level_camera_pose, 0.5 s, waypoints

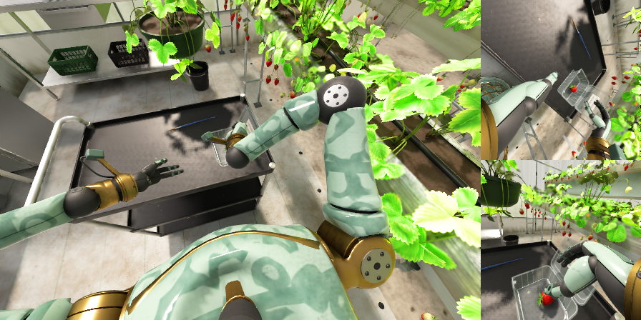R -34 435 345, -44 79 43, 58 -13 81, 46, tips 12 10 105, 18 69 106, 4 68 105. L -168 383 207, 87 -4 49, 14 -94 -32, 25, tips 47 -87 62, 22 -121 81, 4 -129 86. Camera 1431, 0 87 49, 100 0 0
R491609336456579543558487581046t500500500i500500500m500500500 L458596302587496549514406468025t500500500i500500500m500500500

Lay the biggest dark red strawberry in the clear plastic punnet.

R492605335457579543558487581046 L458596302586496550514406468026t499499500i500500499m500499499
